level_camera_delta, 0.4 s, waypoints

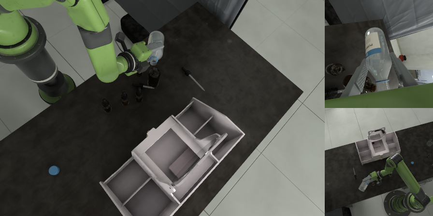R 48 643 450, 62 47 63, 44 -87 22, 56. Camera 766, 10 93 34, 99 -11 0

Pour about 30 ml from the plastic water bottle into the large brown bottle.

R509503500501501500491
